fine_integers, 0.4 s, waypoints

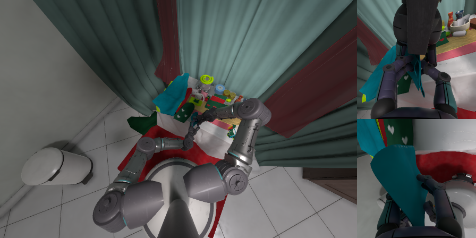R 366 -212 122, 33 33 -88, -62 -63 -47, 3, tips 0 -5 96, 8 5 97, -8 12 97. L 342 -211 147, 76 -62 -19, -62 -62 -47, 9, tips 0 10 96, 8 -10 97, -8 -10 97. Camera 43 -16 824, 46 -12 -88, -25 -97 0
36622,-21226,12169,-24784,10158,-2555,286,0,-526,9607,760,549,9738,-760,1230,9655,34213,-21107,14669,19383,-13015,19252,858,0,1012,9595,760,-983,9684,-760,-970,9680

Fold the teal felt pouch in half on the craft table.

36619,-21241,12191,-24784,10158,-2556,0,0,-301,9593,760,228,9653,-760,1240,9622,34204,-21107,14671,19383,-13017,19253,0,0,258,9611,760,-152,9708,-760,-173,9697
